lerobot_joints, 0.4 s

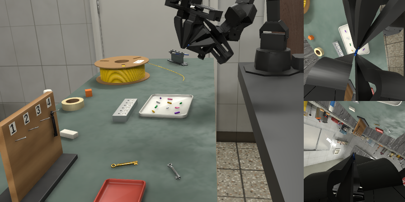R joints 58 13 126 1 -49 -44, 345 -27 165, 55 84 0, -61 40 -68, 3. L joints 63 40 38 -14 95 116, 361 -1 173, 28 0 -96, -80 56 -24, 3. Camera 291 817 311, 18 -93 -33, -98 -17 -6
{"right_j1.pos": 57.6, "right_j2.pos": 12.8, "right_j3.pos": 125.8, "right_j4.pos": 1.3, "right_j5.pos": -48.8, "right_j6.pos": -43.9, "right_grip.pos": 5, "left_j1.pos": 62.6, "left_j2.pos": 39.7, "left_j3.pos": 37.6, "left_j4.pos": -14.4, "left_j5.pos": 94.7, "left_j6.pos": 116.5, "left_grip.pos": 5}

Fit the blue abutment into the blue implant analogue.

{"right_j1.pos": 57.5, "right_j2.pos": 12.7, "right_j3.pos": 125.8, "right_j4.pos": 1.3, "right_j5.pos": -48.9, "right_j6.pos": -44.0, "right_grip.pos": 45, "left_j1.pos": 62.6, "left_j2.pos": 40.3, "left_j3.pos": 36.3, "left_j4.pos": -14.6, "left_j5.pos": 95.6, "left_j6.pos": 116.3, "left_grip.pos": 0}
